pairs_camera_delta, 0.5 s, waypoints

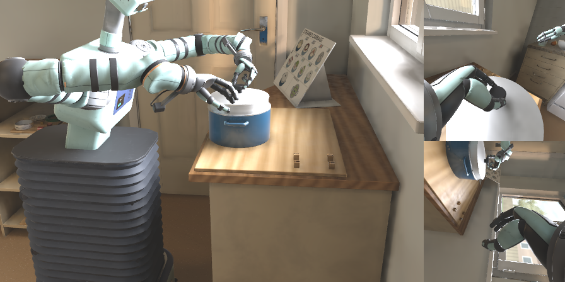R 41 -90 1090, 77 62 12, 35 -59 73, 31, tips 13 18 105, 18 61 105, 3 62 106. L 91 -185 1510, -46 83 -32, -78 -20 59, 17, tips 12 -19 104, 12 -60 105, 6 -38 53. Base. Camera 589, -3 -93 -37

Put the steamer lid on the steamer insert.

R: position x=+0 y=+0 z=+0 rotation rx=+0.1 ry=+0.0 rz=+0.0 thumb thumb_x=-1 thumb_y=+0 thumb_z=+0 index index_x=+0 index_y=+0 index_z=+0 | L: position x=-1 y=+1 z=+1 grip=+14 thumb thumb_x=+0 thumb_y=+11 thumb_z=+0 index index_x=+0 index_y=-10 index_z=+0 middle middle_x=+0 middle_y=+1 middle_z=+5 | base forward=+0 left=+0 turn_left=+0.0
